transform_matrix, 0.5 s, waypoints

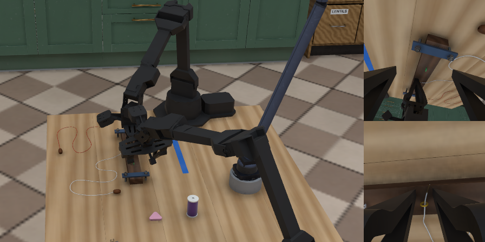R 300 -226 832, -2 -3 -100, 13 99 -3, 20. L 308 -72 896, -2 -53 -85, 99 9 -9, 66. Camera 670 1392 1888, -27 -83 -49, -96 29 5
right matrix: -0.991 0.130 -0.015 0.300 0.130 0.991 -0.033 -0.226 0.011 -0.035 -0.999 0.832; gripper: 0.020
left matrix: -0.126 0.992 -0.023 0.308 0.841 0.094 -0.533 -0.072 -0.526 -0.086 -0.846 0.896; gripper: 0.066

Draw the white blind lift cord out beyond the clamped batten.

right matrix: -0.991 0.130 -0.011 0.301 0.130 0.991 -0.035 -0.226 0.006 -0.037 -0.999 0.833; gripper: 0.011
left matrix: -0.125 0.992 -0.023 0.308 0.841 0.094 -0.534 -0.072 -0.527 -0.086 -0.845 0.896
